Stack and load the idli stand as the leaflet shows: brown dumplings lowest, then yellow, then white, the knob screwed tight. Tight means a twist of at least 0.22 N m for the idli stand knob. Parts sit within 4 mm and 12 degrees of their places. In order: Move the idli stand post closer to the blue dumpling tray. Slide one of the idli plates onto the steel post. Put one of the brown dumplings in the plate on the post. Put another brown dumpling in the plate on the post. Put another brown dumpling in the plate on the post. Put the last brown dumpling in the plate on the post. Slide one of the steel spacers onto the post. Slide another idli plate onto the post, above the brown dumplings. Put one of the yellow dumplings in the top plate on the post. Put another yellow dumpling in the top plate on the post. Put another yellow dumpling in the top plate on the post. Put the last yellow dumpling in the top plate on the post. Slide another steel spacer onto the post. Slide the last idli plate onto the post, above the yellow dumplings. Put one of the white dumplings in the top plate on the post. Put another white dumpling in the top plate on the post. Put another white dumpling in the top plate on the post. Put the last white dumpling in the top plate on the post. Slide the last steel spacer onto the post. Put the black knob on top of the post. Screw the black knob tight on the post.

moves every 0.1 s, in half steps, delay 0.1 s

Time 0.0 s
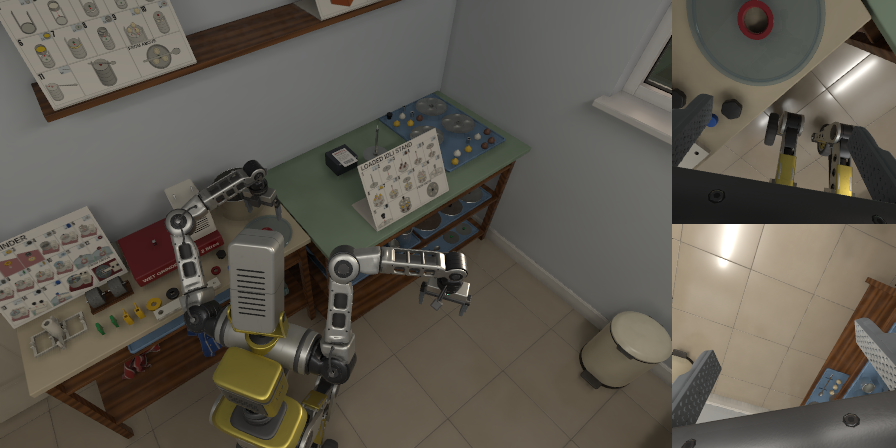C548 R575773407500600500406500533110e503719410 L428780508500600500594500467110e373738462

hold
E509499
E532497
E565495
E598492
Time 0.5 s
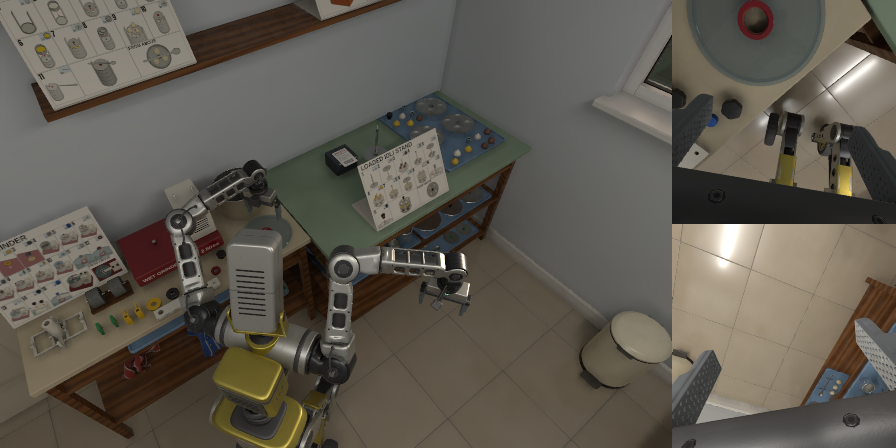C548 R575773407500600500406500533110e503719410 L428780508500600500594500467110e373738462

E623490
E636488
E635488
E619490
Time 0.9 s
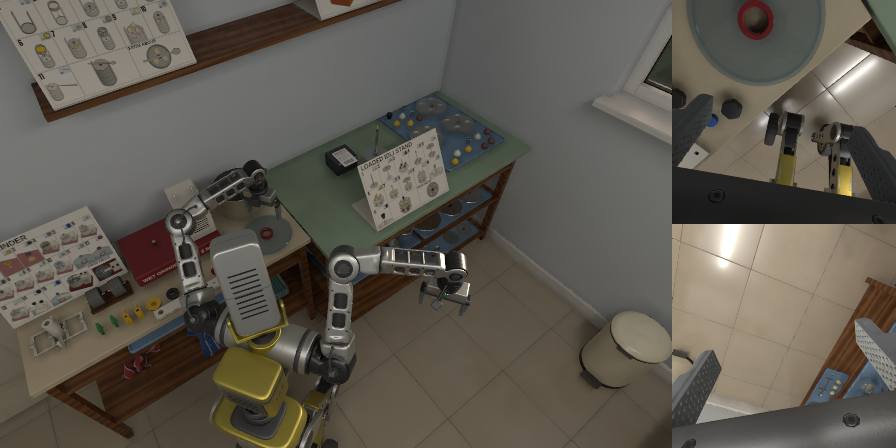C548 R575773407500600500406500533110e503719410 L428780508500600500594500467110e373738462

E591492
E555496
hold
hold
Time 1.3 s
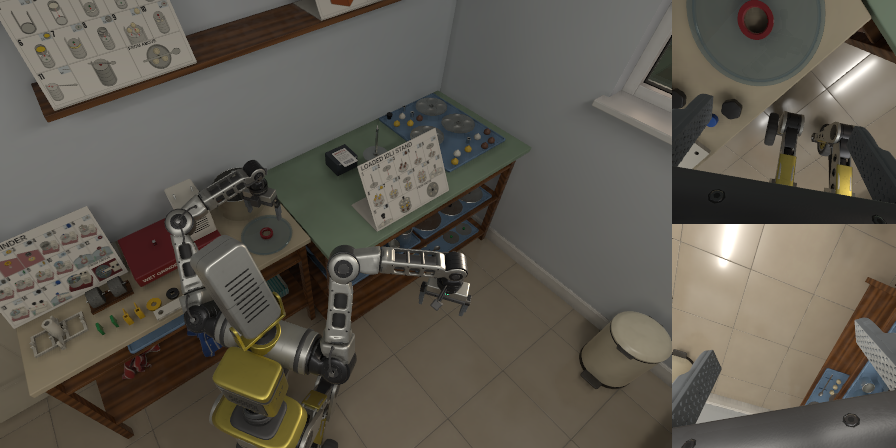C548 R575773407500600500406500533110e503719410 L428780508500600500594500467110e373738462

hold
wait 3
E499500
E489501
E469503
